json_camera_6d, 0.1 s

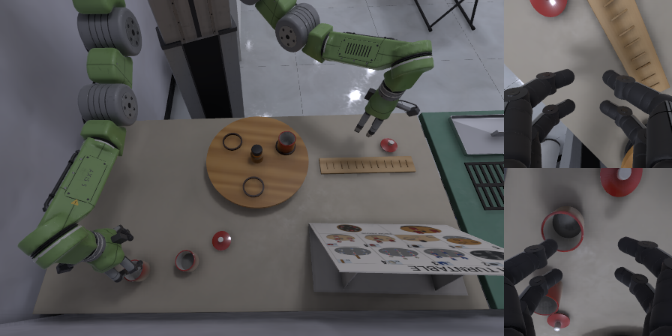R -332 230 649, 3 42 91, -51 -77 38, 61, tips 18 -38 146, 18 39 146, -18 38 147, -18 -38 146. L 366 -135 776, 3 43 90, -56 76 -34, 28, tips 19 22 147, 18 -22 147, -18 -22 147, -18 22 147. Base. Camera 774, -3 -43 -90
{"right": {"position": [-0.332, 0.230, 0.649], "rotation": [-0.859, 0.476, -0.191, -0.512, -0.773, 0.375], "gripper": 0.061, "thumb": [0.018, -0.038, 0.146], "index": [0.018, 0.039, 0.146], "middle": [-0.018, 0.038, 0.147], "ring": [-0.018, -0.038, 0.146]}, "left": {"position": [0.366, -0.135, 0.776], "rotation": [0.828, 0.496, -0.264, -0.561, 0.756, -0.339], "gripper": 0.028, "thumb": [0.019, 0.022, 0.147], "index": [0.018, -0.022, 0.147], "middle": [-0.018, -0.022, 0.147], "ring": [-0.018, 0.022, 0.147]}, "base": [0.000, 0.000, 0.000]}

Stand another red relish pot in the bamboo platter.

{"right": {"position": [-0.334, 0.264, 0.646], "rotation": [-0.859, 0.474, -0.193, -0.511, -0.770, 0.382], "gripper": 0.061, "thumb": [0.018, -0.038, 0.146], "index": [0.018, 0.039, 0.147], "middle": [-0.018, 0.038, 0.147], "ring": [-0.018, -0.038, 0.146]}, "left": {"position": [0.366, -0.135, 0.776], "rotation": [0.828, 0.496, -0.263, -0.560, 0.756, -0.339], "gripper": 0.028, "thumb": [0.019, 0.022, 0.147], "index": [0.018, -0.022, 0.147], "middle": [-0.018, -0.022, 0.147], "ring": [-0.018, 0.022, 0.147]}, "base": [0.000, 0.000, 0.000]}
